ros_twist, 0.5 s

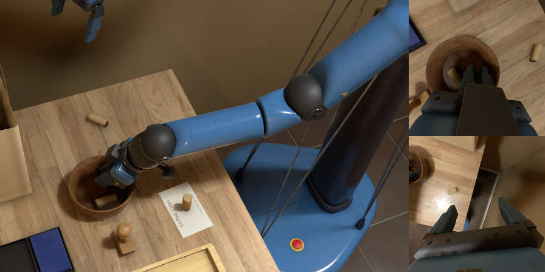R 676 -217 234, 24 3 -97, 44 -89 8, 94. L 708 77 41, 40 -34 -85, -65 -76 0, 20. Camera 955 859 1359, -31 -50 -81, -91 41 10

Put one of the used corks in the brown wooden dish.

right_twist: {linear: {x: 0.000, y: 0.000, z: 0.000}, angular: {x: 0.00, y: 0.00, z: 0.00}}
right_gripper: {position: 0.094}
left_twist: {linear: {x: 0.002, y: -0.002, z: -0.022}, angular: {x: 0.00, y: 0.00, z: 0.00}}
left_gripper: {position: 0.001}
